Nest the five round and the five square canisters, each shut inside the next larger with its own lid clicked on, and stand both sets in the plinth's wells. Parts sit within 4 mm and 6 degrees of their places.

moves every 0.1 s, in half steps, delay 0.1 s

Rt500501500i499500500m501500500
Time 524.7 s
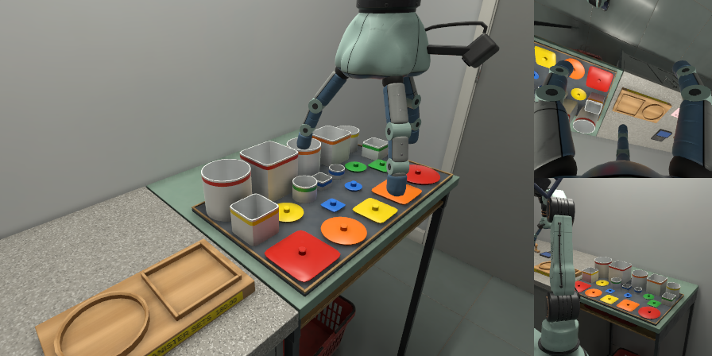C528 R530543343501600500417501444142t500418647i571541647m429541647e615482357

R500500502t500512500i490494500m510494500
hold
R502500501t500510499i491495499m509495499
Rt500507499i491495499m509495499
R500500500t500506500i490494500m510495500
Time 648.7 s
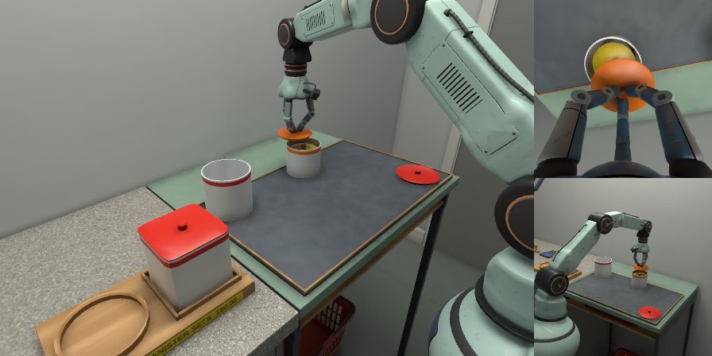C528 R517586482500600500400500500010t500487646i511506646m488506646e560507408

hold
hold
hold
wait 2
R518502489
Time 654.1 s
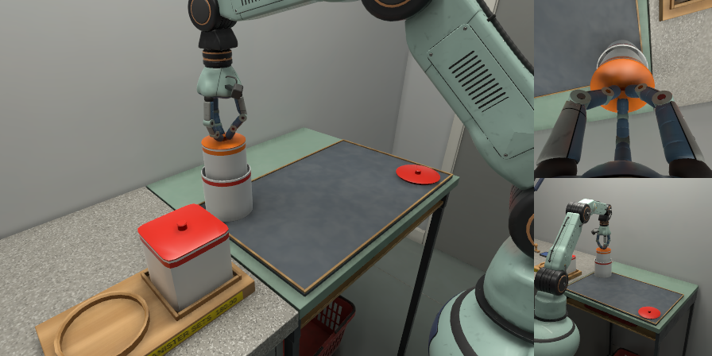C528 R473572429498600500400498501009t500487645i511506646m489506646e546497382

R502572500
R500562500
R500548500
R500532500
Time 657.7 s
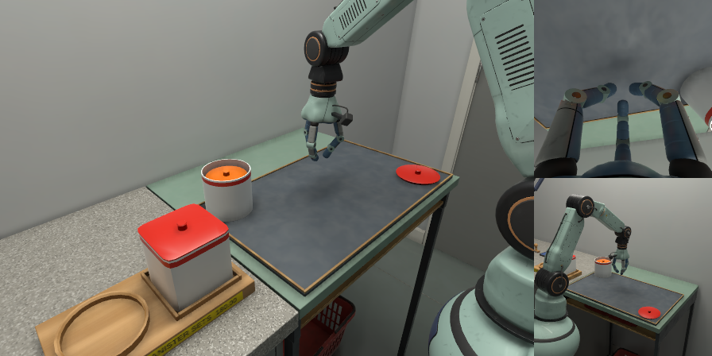C528 R536591447498600500400498501022t500481646i517509646m483509646e573484382

R602520528501500496500
R602520528
R602520528
R602520528
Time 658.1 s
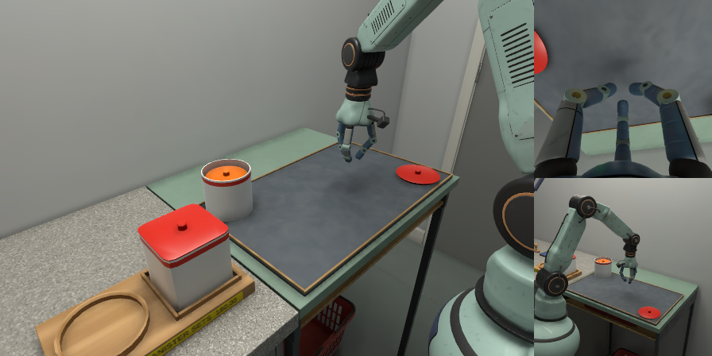C528 R555595453499600500400499501022t500481646i517509646m483509646e578483384

R604520529
R602520528
R602520528
R602520528
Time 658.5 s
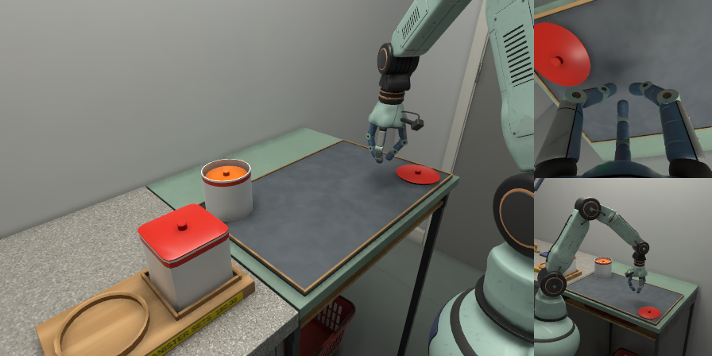C528 R580600460499600500400499501022t500481646i517509646m483509646e586485390

R600522528
R593526526
R571526519
R544524512501500496500
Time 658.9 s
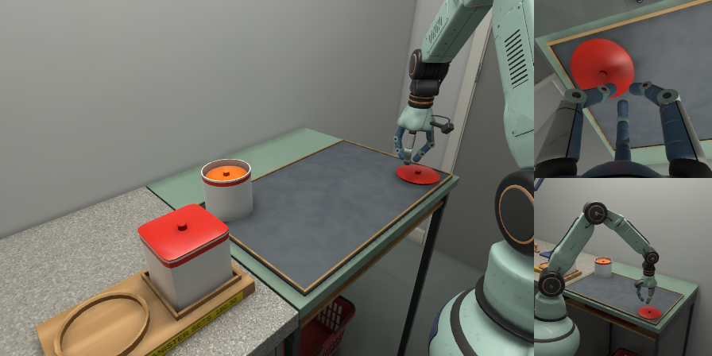C528 R598605465499600500400499501022t500481646i517509646m483509646e591488396

R520514505
R505504503
R500500500500500500500
R500500500
hold
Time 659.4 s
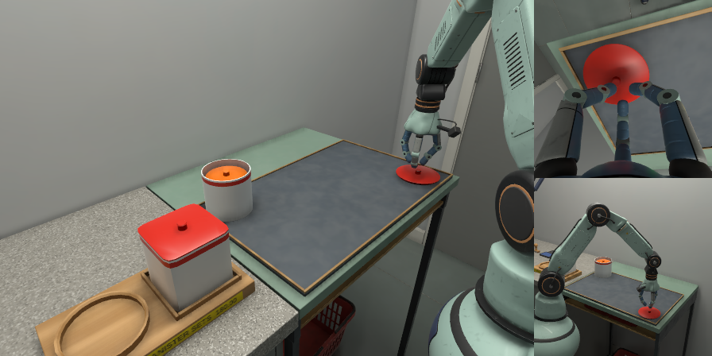C528 R603607466500600500400500501022t500481646i517509646m483509646e594490399

hold
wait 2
R513512501
R523524502
R519530501
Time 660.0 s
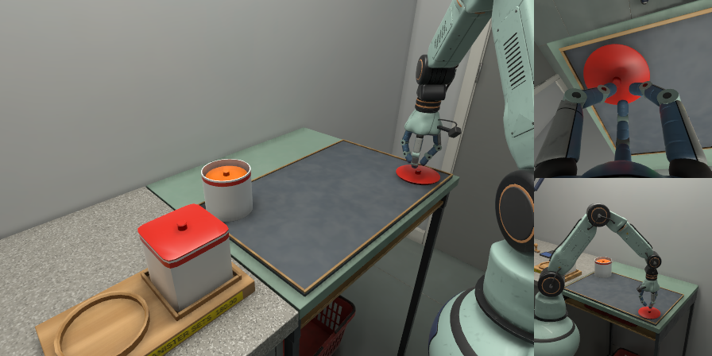C528 R604609466500600500400500501022t500481646i517509646m483509646e595491401

R507528502
R500516500
hold
R500500500
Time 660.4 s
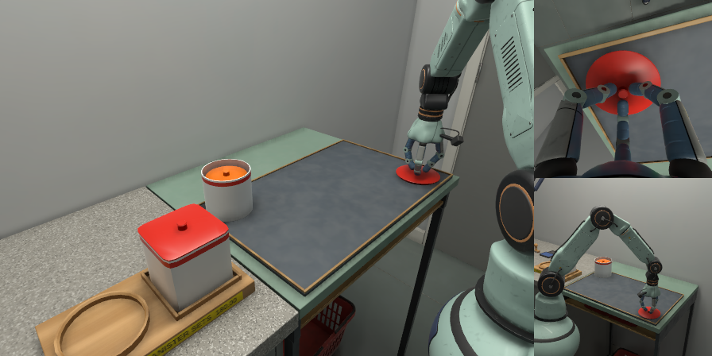C528 R606614467500600500400500501022t500481646i517509646m483509646e595492403

hold
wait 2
Rt500504500i496498500m504498500
hold
Rt500504500i496498500m504498500
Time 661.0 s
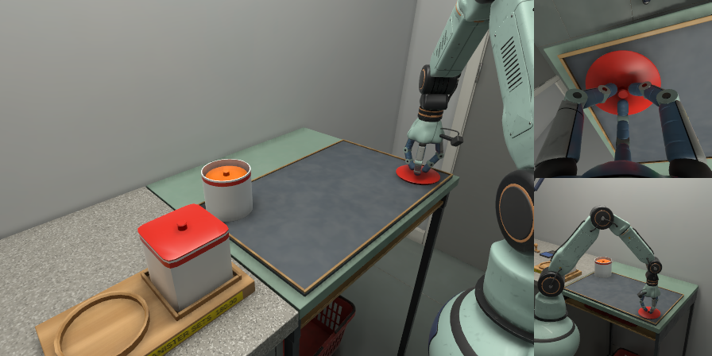C528 R606614467500600500400500501019t500483646i515508646m485508646e595492403

Rt500504500i496498500m504498500
Rt500504500i496498500m504498500
Rt500501499i498499499m502499499
Rt500505497i493496496m507496496
Rt500509495i488493492m512493492
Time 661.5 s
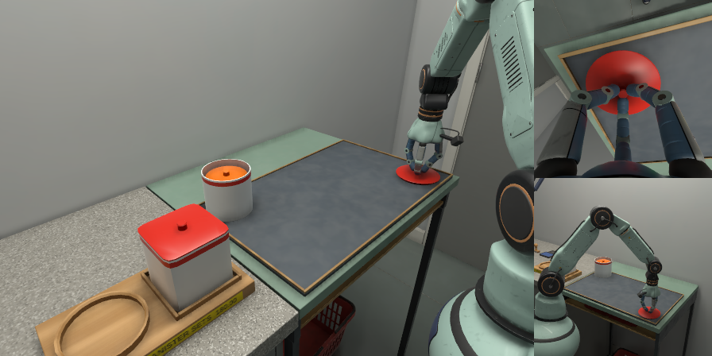C528 R606613467500600500400500501013t500485647i512507647m488507647e595492403

R493492498t500510495i487492492m513493492
R480478495
R457468486i488493493
R426464477
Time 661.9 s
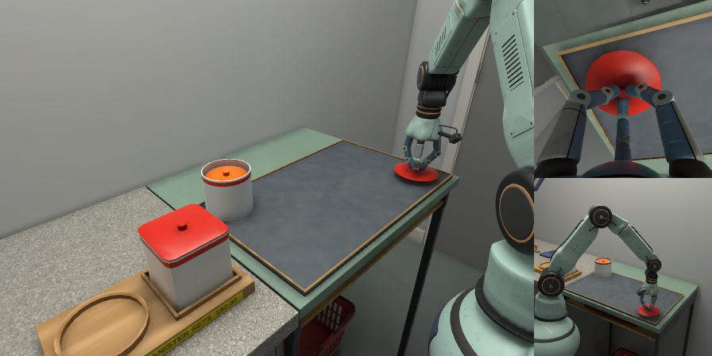C528 R603611466500600500400500501010t500486646i512506646m489506646e594491401

R406464472
R400468472
R398468470
R395468469
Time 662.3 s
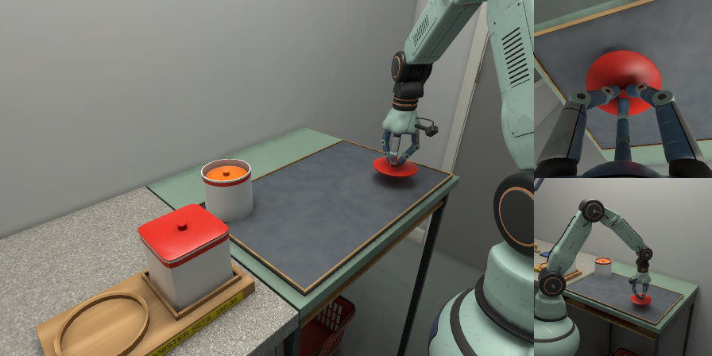C528 R580602459501600500400501501010t500486646i512506646m489506646e585485390

R398470470
R398472470
R396472471
R396470471
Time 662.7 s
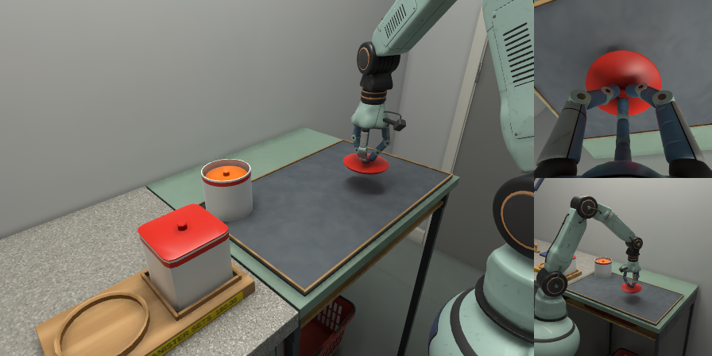C528 R560596453501600500400501501010t500486646i512506646m489506646e581483385

R398470470
R395470469
R395470469
R396470471499500502500
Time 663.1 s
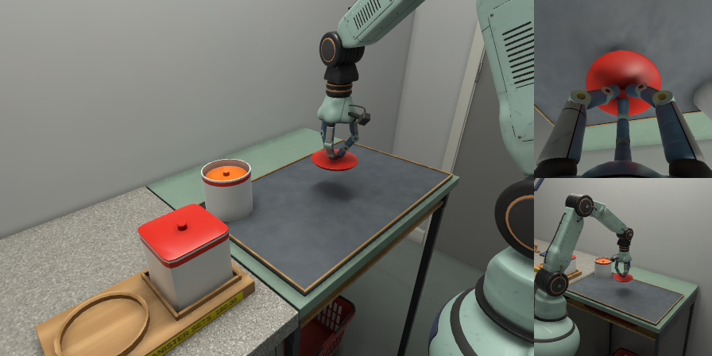C528 R535589445501600500400501501010t500486646i512506646m489506646e573483380

R398472472m511493493
R398472470
R395472469
R398472470
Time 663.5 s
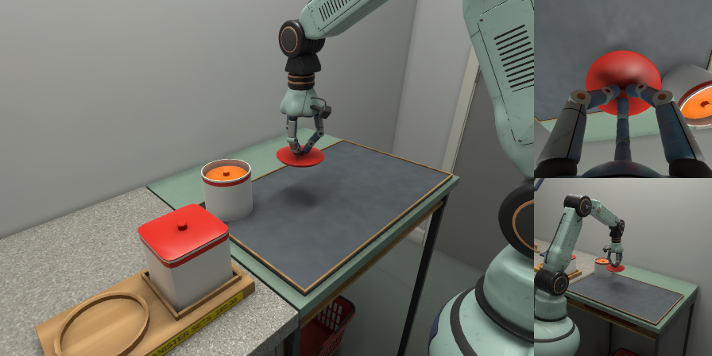C528 R515583439501600500400501501010t500486646i512506646m489506646e568484379

R398476472
R402486471
R419500475
R449514484
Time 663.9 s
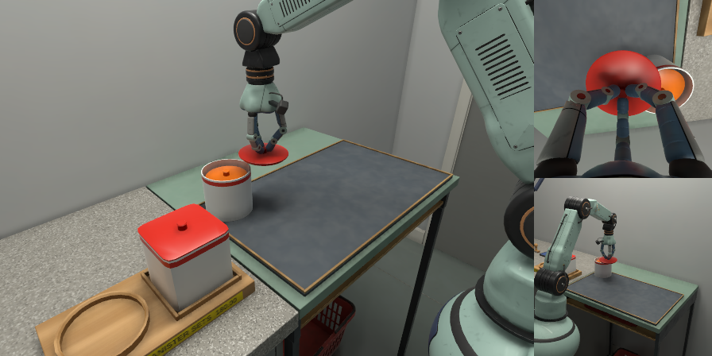C528 R493579432501600500400501501010t500486646i512506646m489506646e558489380

R473516492
R491510498
R498504500500500502500
hold
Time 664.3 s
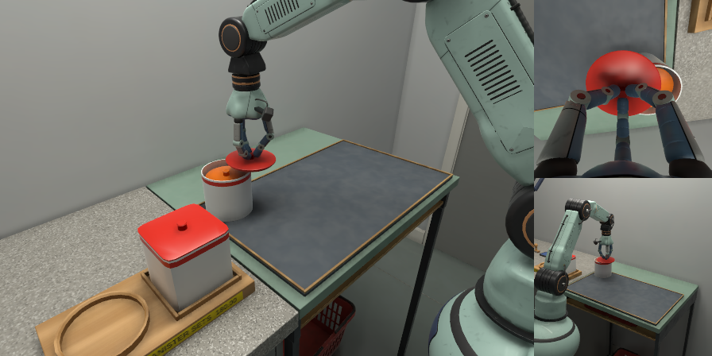C528 R488582431501600500400501501010t500486646i512506646m489506646e554492381

R500500500500500502500
hold
hold
hold
R481500499500500498500
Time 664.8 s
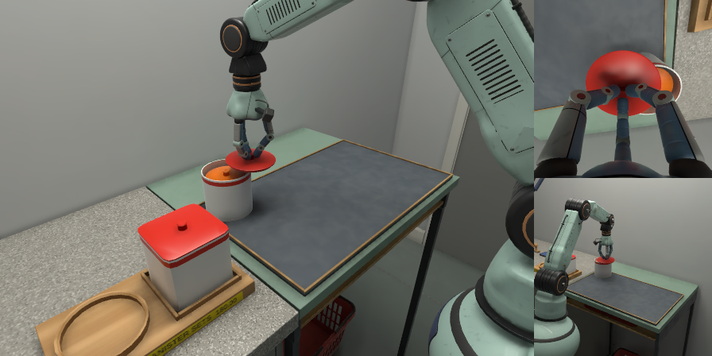C528 R488582431500600500400500501010t500486646i512506646m489506646e554491381

R462500497499500496500
R441506496499500496500
R433510496497500497500
R448516497497500497500
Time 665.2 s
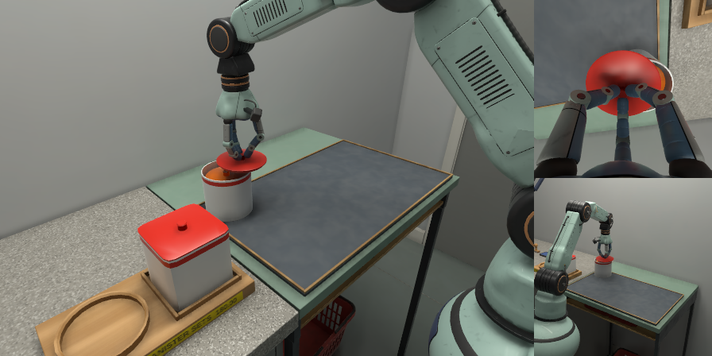C528 R479582430502600499400502501010t500486646i512506646m489506646e545499383

R469520500500500498500
R487520499
R498518499
R500518500
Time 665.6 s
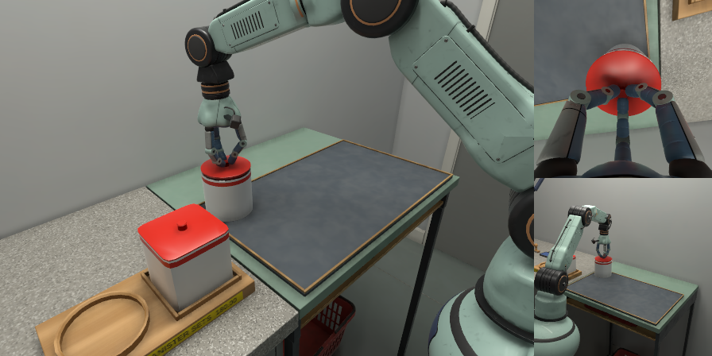C528 R473587430504600499400504501010t500486646i512506646m489506646e541503385

R500520500
R500522500m510493494
R500522502
Rm512493494
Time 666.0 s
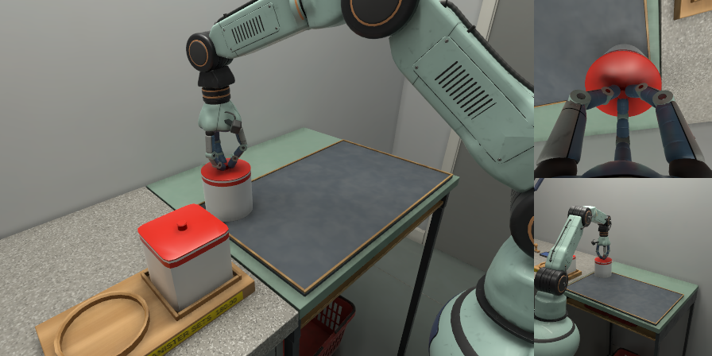C528 R473588429503600499400503501010t500487645i511506645m489506645e541503385

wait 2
R500506500t500515492i481489488m519490488
R500494500t500520488i474486481m525486482
R500486502t500521488i474485481m526485481
R500474500
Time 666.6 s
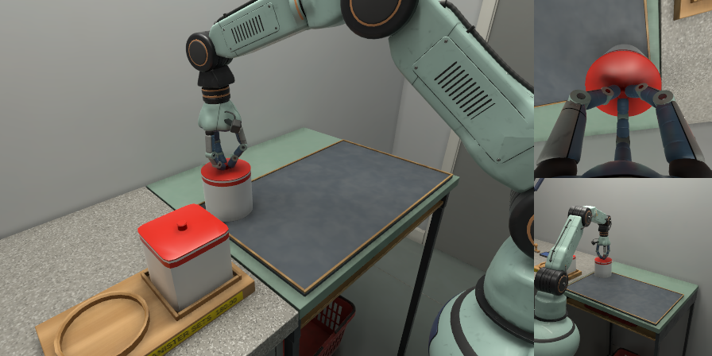C528 R473588429504600499400504501009t500487645i511506645m489506645e541503385

R500452500
R500434500
R502410500
R501394496
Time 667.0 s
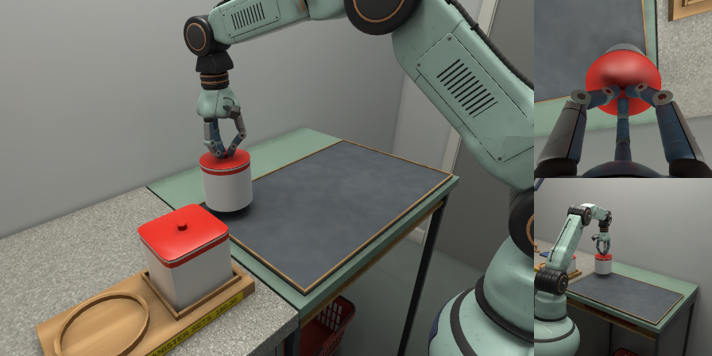C528 R473576430504600499400504501009t500487645i511506645m490506645e543500383

R496394484
R489404472
R482418455
R476438438
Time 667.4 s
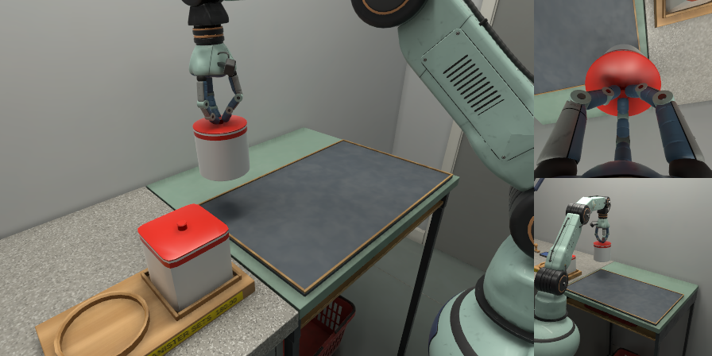C528 R472556426504600499400504501009t500487645i511506645m490506645e543499381

R467456420
R462476406
R460490399
R459496395
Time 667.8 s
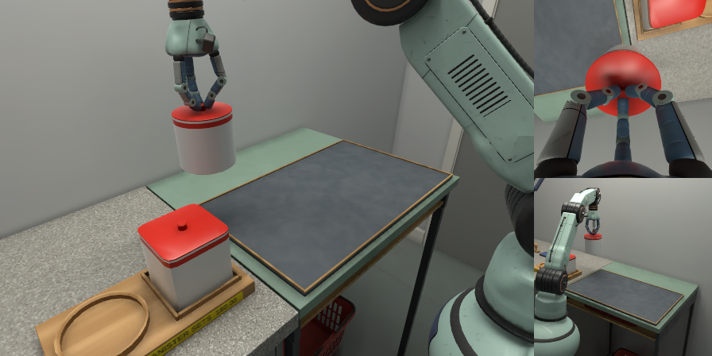C528 R465546410504600499400504501009t500487645i511506645m490506645e541498375

R460498397
R460498397
R460498397
R460498397
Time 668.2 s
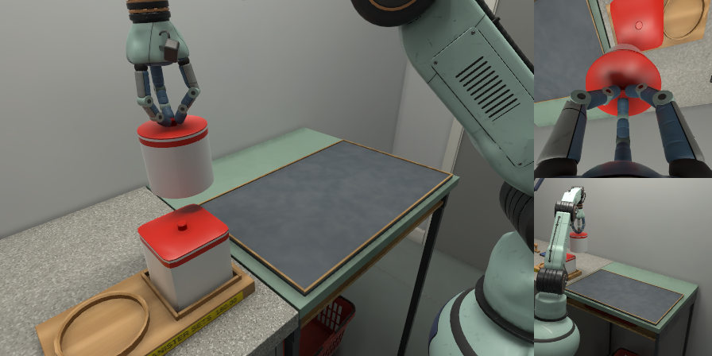C528 R456546387504600499400504501009t500487645i511506645m490506645e537498365

R460500397
R460500399
R458502397
R460506399498500500500
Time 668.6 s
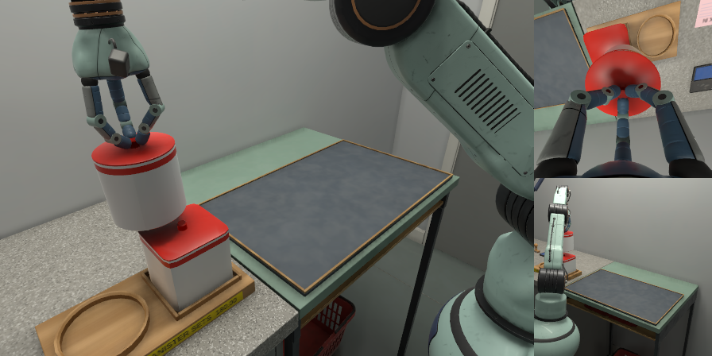C528 R446546361504600500400504501009t500487645i511506645m490506645e527505354

R464522406
R468540421
R474562438
R482576455
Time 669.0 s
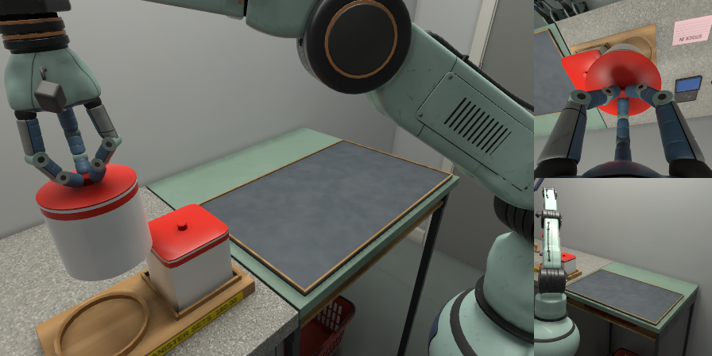C528 R440551344504600499400504501009t500487645i511506645m490506645e520513347

R490584476
R495584489
R500566498
R500542500
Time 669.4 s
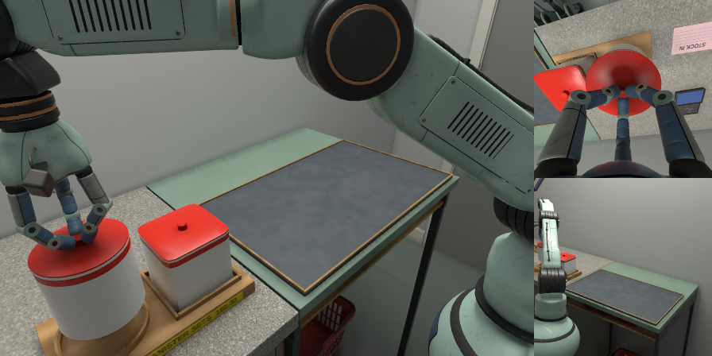C528 R437572337505600499400505501009t500487645i511506645m490506645e521512345

R502520501
hold
R500498500
hold
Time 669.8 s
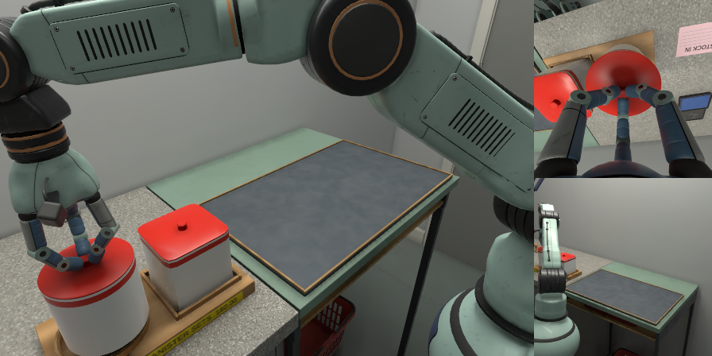C528 R437576337504600499400504501009t500487645i511506645m490506645e521512345

hold
hold
hold
hold
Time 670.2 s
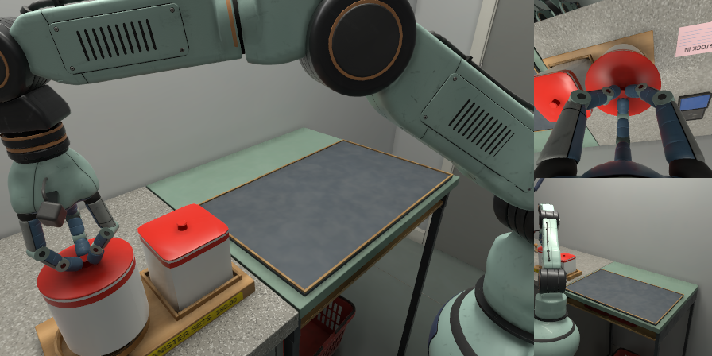C528 R437576337504600499400504501009t500487645i511506645m490506645e521512345

hold
hold
hold
R489502507499500502500
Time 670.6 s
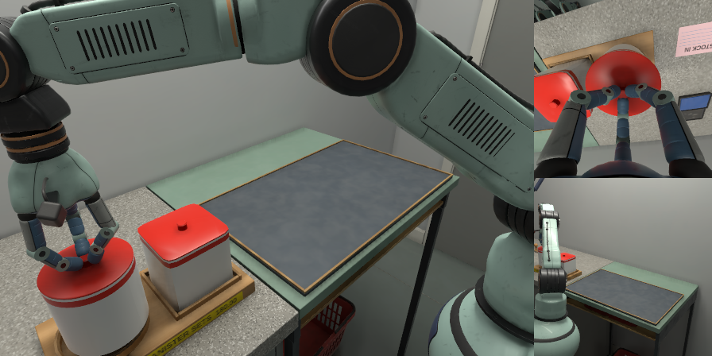C528 R437576337504600499400504501009t500487645i511506645m490506645e521512345

R481506513499500504500
R484514510
R493520506
R499518502
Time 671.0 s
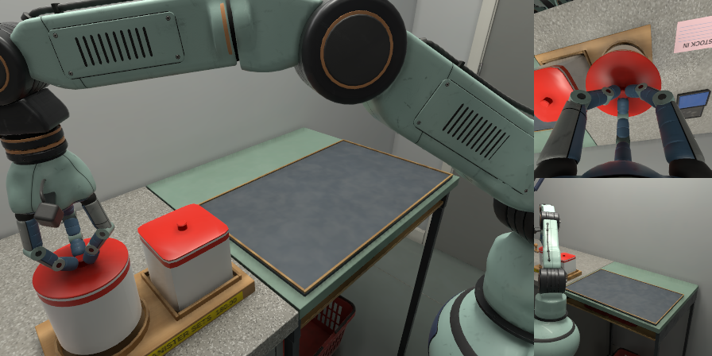C528 R434578339502600498400502501009t500487645i511506645m490506645e519514346

R500516500
R502514500
R502512500
hold
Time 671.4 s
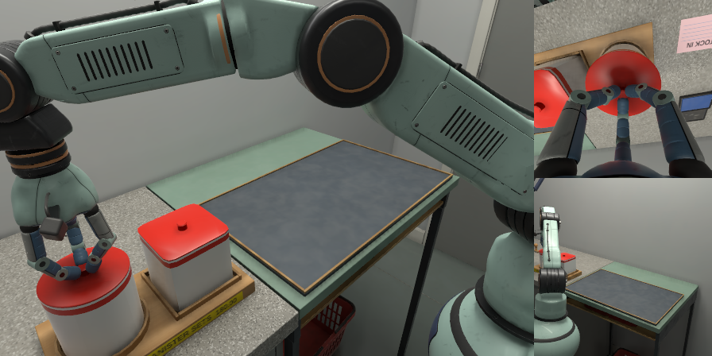C528 R434582339502600498400502501009t500487645i511506645m490506645e519515346

Ri473486480m525484480
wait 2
R500504502t500511495i485492492m514491492
Rt500501500i500499500m501500500
Rt500498500i502501500m498501500
Rt500497500i502501500m498501500
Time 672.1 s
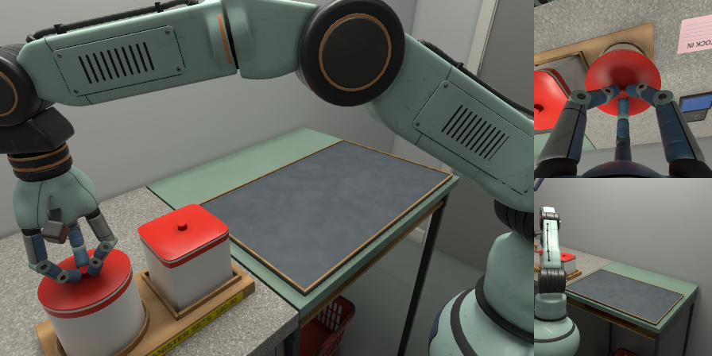C528 R434583339502600498400502501012t500486646i513507646m489507646e519514346

Ri501501499
hold
R500500500
Rm499500500
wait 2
R500490500t500488501i510506501m489507501
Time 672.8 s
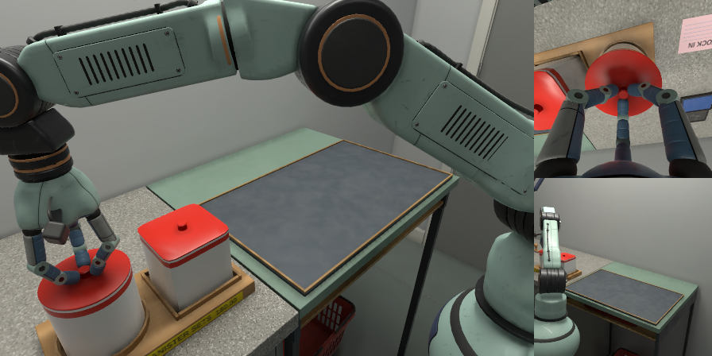C528 R434583339502600498400502501016t500484646i515508645m487507645e519515346

R502478500t500480501i517510501m482511501
R506458500t500482500i516510501m483510501
R516440500
R539434500
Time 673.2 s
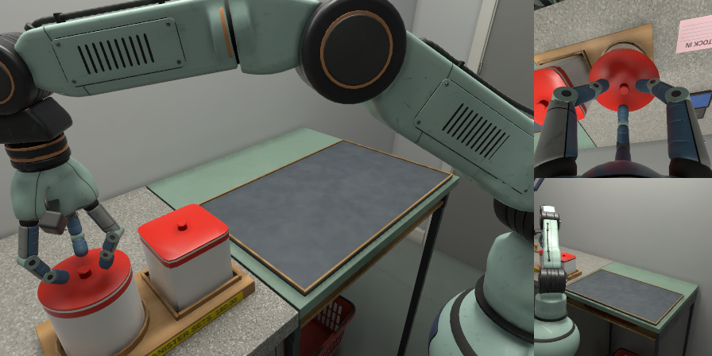C528 R434578339502600498400502501049t500466647i528516646m472516647e520513346

R562438501t500499500
R577446503
R577460503
R564472500
